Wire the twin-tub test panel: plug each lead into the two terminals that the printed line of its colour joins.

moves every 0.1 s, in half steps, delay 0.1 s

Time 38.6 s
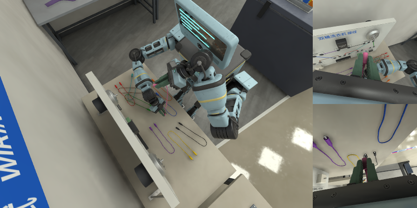C568 R515762333552574458563500577011e464712429 L500642328426567492490500600012e574654284

R473446553509488511500 L491576476
R471448572515478521500 L480586482502500499500
R466454585518472529500 L472590492e502552480
R459460588520468530500 L468590495e499550486
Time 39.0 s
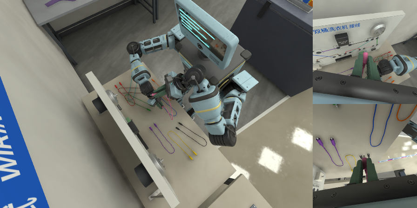C568 R509751346547583468555501584011e461704436 L498660324426567493490500599012e576665278

R453468585518468532500 L464588501e492552491
R447474580516468536500 L463588502e489548496
R438476576515466537500 L462588508
R435482572513466538500 L462588510500498500500
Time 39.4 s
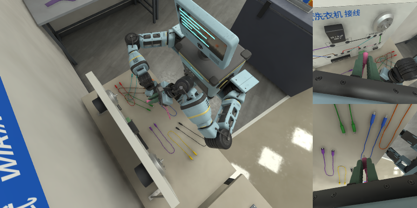C568 R498744364529595489533501594011e459691443 L490679324426567493490500599012e574676276

R430484563510466541500e500460531 L460586512500494500500
R426488555509466539500e501464533 L460586512500490500500
R423492548506466539500e502474537 L462586513500486500500
R422496541502468540500e503484542 L463584515500484500500
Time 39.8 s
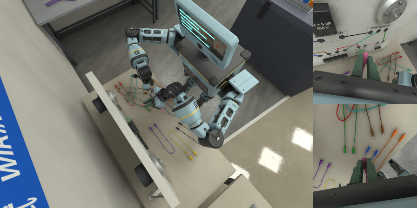C568 R483741378501600500507500600011e459683450 L481699327427567488484500599012e569686278

R422500531499466542500e503492542 L464584516500482500500
R421502521497466541500e503498542 L464582516501480502500
R424506511493468539500e506500539 L464582516500478500500
R423508501490466539500 L464582516500478500500
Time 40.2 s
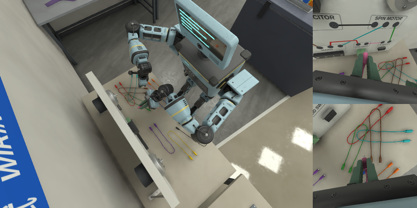C568 R466741384471596495482500598011e460681459 L473718331429567478470500595012e561695284

R424512492488466539500 L463578518500476500500
R429518486485466538500 L461578516500476500500
R430518475482466538500 L459574513498476501500
R431520463479468535500 L455570508500476500500e465530555
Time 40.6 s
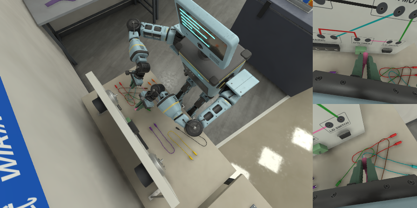C568 R449744382448582475457500590011e461684468 L465735334435567465453500588012e553704294

R429522457482474528500e503524513 L449560498500480500500e468520552
R429520457485480520500e499516498 L444548489500484500500e474516550
R441512463492488509500 L452528482501490502500e482508535
R457510473497496503500 L464514481e491500518
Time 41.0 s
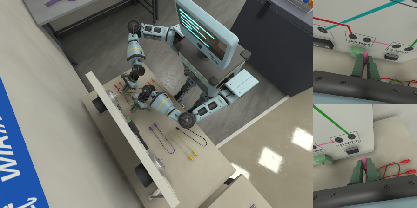C568 R434748373440567457441499581011e462689471 L453748333440567456441500581012e546710307

R479502484 L481502487
hold
R500500500
hold
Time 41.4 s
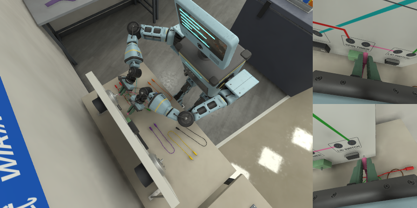C568 R430749371440567456440500580011e461690469 L450749331440567456441500580012e544710309

L499502498
L494506492497500503500
L489510486497500505500
L490506488
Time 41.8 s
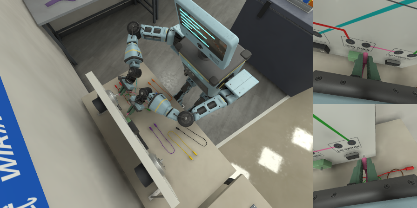C568 R429749371440567456441500580011e461690469 L449749330439566455441500580012e545710309

L491502489
L488498492
L485498491
L487500490
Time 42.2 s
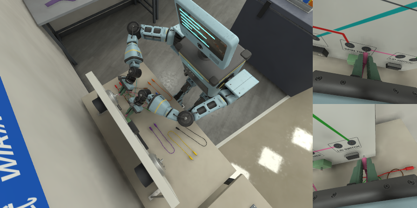C568 R430749371440567456441500580011e461690469 L447750328439565455441500580012e544710310

L487500490
L481500487
L478500482
L479500484
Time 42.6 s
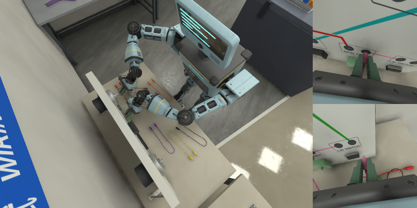C568 R430748371440567456441500580011e461690469 L445750326440566455440500580012e544710311

hold
hold
L493500495
L500500500
L501500502
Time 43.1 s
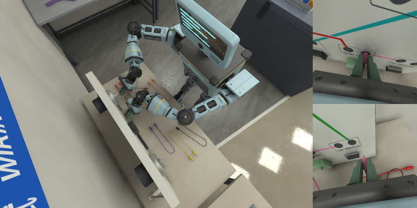C568 R430749371440567456441500580011e461690469 L444750326440566455440500580012e543710311

L501500502
hold
hold
L501500502500500500518
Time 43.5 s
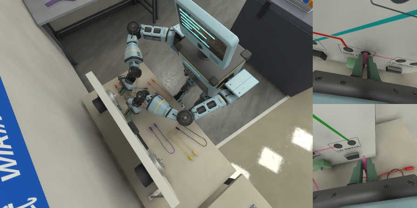C568 R429749371440567456441500580011e461690469 L444750326439565455441500580012e544710311

hold
hold
hold
L503496500
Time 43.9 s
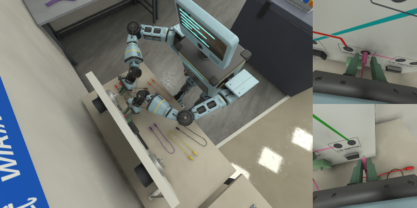C568 R430749371440567456441500580011e461690469 L445750326439565455441500580030e544710311

R502500499 L521480506
R502500496 L543462509e513482466
R505500491 L566452498502500496500e524476447
R507500486 L583450481504498492500e535480435
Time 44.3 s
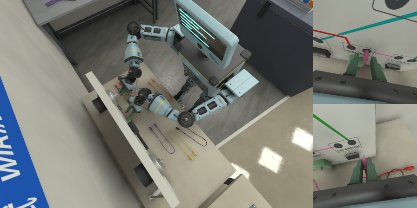C568 R430749370440567456441500580011e461690468 L449746328439565455441499580030e545709307

R509500485 L590454465507498489500e545484429
R507500484 L593462455508498488500e554484430
R509500482 L593468450508496488500e561486432
R509500482 L595472448508496488500e566488436
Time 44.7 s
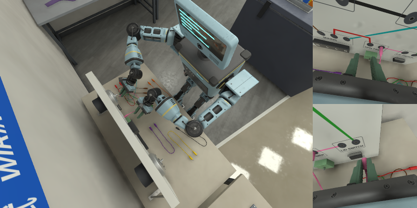C568 R431749367440567456441500580011e460690465 L468736321444571458440500580030e555705292

R508502481 L595478448508498488500e569492439
R508500481 L595482448508498488500e574492442
R509500482 L596484447508496488500e578492447
R508498481 L597482449508496491500e583490453
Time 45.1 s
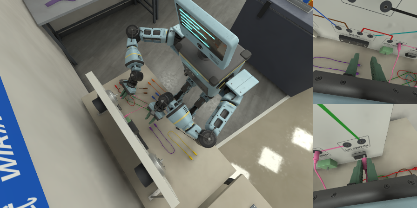C568 R433749363440567456441500580011e460690461 L489730310450578461439500579030e570703278

R508502481 L598488453508498491500e588492456
R508500481 L600490454508498488500
R506500482 L603490455508496488500
R505498481 L601490456508496488500
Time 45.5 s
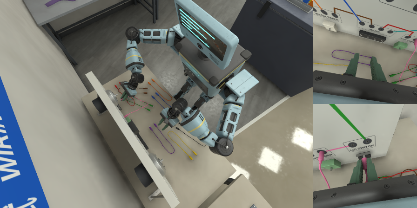C568 R435749359440567456441500580011e459691456 L510727299457583465437500578030e589701268

R505500481 L602492458508498488500
R505500481 L603494462508498491500
R500500482 L602494463508498491500
R500500482 L594494467508498491500e613474503
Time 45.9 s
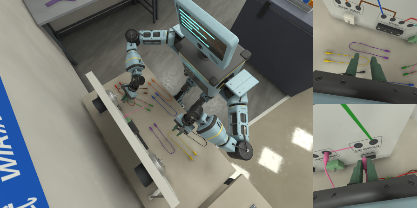C568 R436749355440567456441500581011e459691452 L533725290464588470436500576030e613699264

R499500486 L572496472505498493500
R494500489 L546498478
L521502488
L507500496
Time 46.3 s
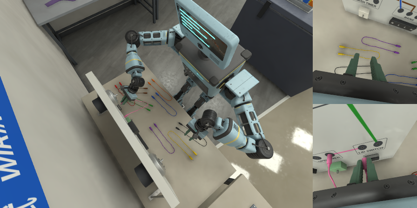C568 R435749351440567456441500580011e459691449 L549724284468591473435500576030e633694265

R500500500
hold
R499500498
R490500490502500496500
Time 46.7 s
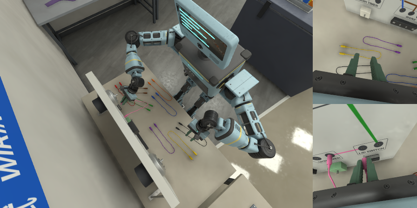C568 R435749351440567456441500580011e459691449 L550724283468591472435500576030e634694265

R479500484505500493500
R479500484
R484500487
R487500490
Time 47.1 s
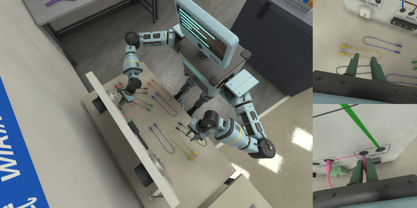C568 R431749348442569457441500580011e459691446 L550724283468591472435500576030e634694265

R487500490e500494487
R484500487
R480500485
R483500486
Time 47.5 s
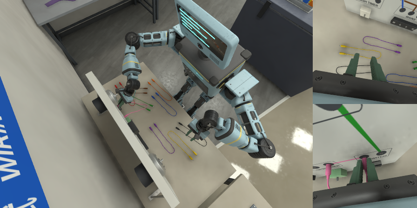C568 R429749347442570458441500581012e459690444 L550723284468591472435500576030e634694265

R484500487
hold
L497502497
R491500492
R496500495
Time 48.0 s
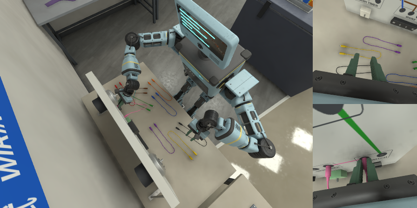C568 R428749346442570458441500581012e459690443 L550723283468591472435500576030e634694265

R503500500
hold
hold
hold
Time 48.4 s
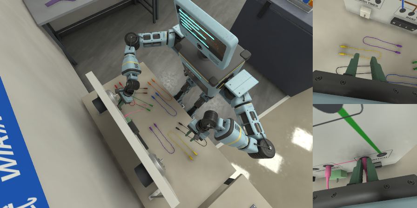C568 R428749346442569458441500581012e459690444 L550724283468591472435500576030e634694265

hold
R503500500500500500518
hold
hold
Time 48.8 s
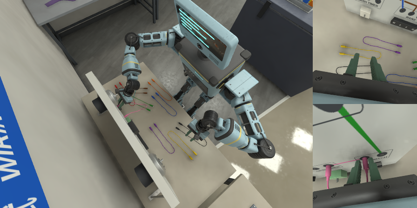C568 R429749346442569458441500581027e459691444 L550724283468591472435500576030e634694265

hold
R503496503
R517482514
R534468526500496500500
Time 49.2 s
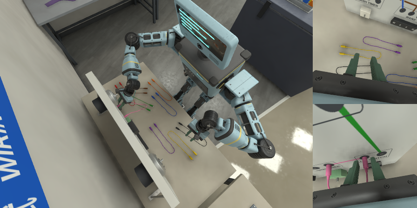C568 R429749347442569458441500581030e459690444 L550724283468591472435500576030e634694265

R551464528502482499500e500472544
R560466523502468499500
R560474513502458499500
R558484507503450497500
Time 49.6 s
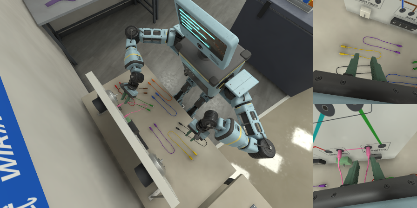C568 R441741352450570449428500569030e459686453 L550724283468591472435500576030e634694265

R555490507503448497500
R553494508500448497500e507484541
R553498511502448499500e508478535
R551500512503448497500
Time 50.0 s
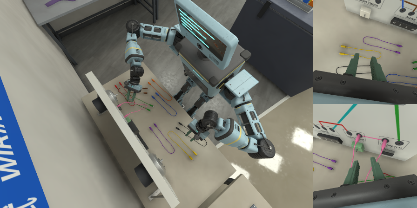C568 R453739354474571434407500536030e460683463 L550724283468591472435500576030e634694265

R547504516503448497500
R544508519503448500500
R541506521503448500500
R539506522503448500500
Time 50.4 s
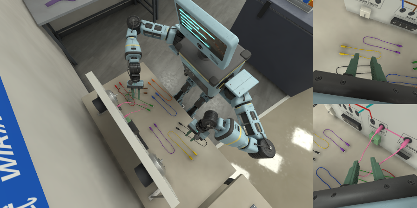C568 R463739357501572431400500498030e462679469 L550724283468591472435500576030e634694265

R537510526502448499500
R533512530502448499500
R528514534503446500500
R524514535501446502500e499520498
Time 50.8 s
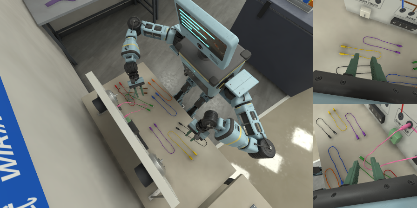C568 R471742364527574438408500461030e462684472 L550724283468591472435500576030e634694265

R519516536500446500500e498516494
R513516538500448500500
R507522541501448502500
R500524541501448502500
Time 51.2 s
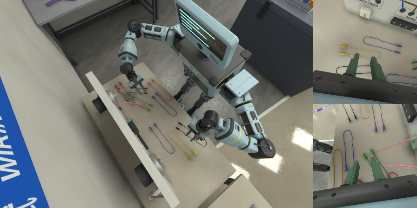C568 R474745372548574454431500428030e462689472 L550724283468591472435500576030e634694265

R493526542501448502500
R486528543500448503500e493508469
R480532542500448503500
R475534542500448503500
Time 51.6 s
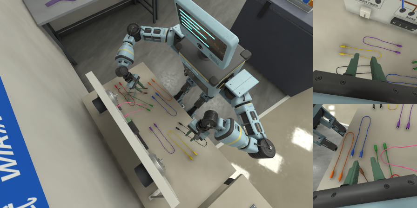C568 R472752381561575476464500407030e461692467 L550724283468591472435500576030e634694265

R471544537501452502500
R468552531501460502500
R478552518500476503500
R489544506e499512483
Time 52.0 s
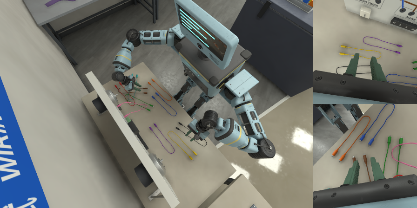C568 R466762389565576497496500400030e460696459 L550724283468591472435500576030e634694265

R497526500
R499508498501500502500
hold
hold
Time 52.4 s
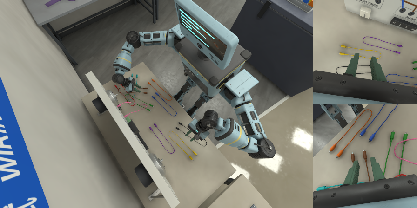C568 R466766389564577499498500400030e459698456 L550724283468591472435500576030e634694265

R525516503500500490500
R549536503499500480500
R548558502499500480500
R534568501499500486500
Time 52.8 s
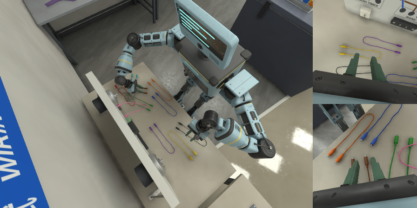C568 R472772390571570499498500400030e460702456 L550724283468591472435500576030e634694265

R521560501499500493500e506532485
R508540501
R502520499
hold
